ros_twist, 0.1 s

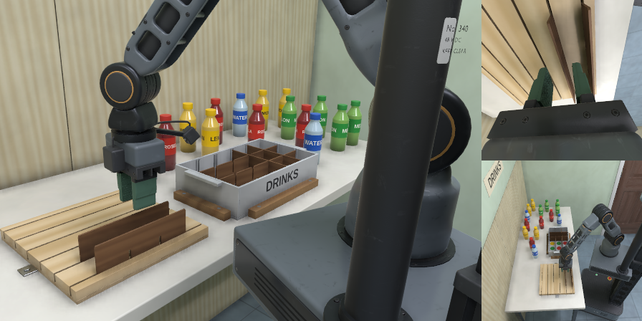R 346 292 98, 1 0 -100, -96 -28 -1, 32. Base. Camera -290 445 388, 83 -45 -33, -47 -88 4

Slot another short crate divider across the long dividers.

twist: {linear: {x: -0.036, y: 0.062, z: -0.028}, angular: {x: -0.02, y: -0.01, z: 0.34}}
gripper: {position: 0.032}
cmd_vel: {linear: {x: 0.000, y: 0.000}, angular: {z: 0.00}}
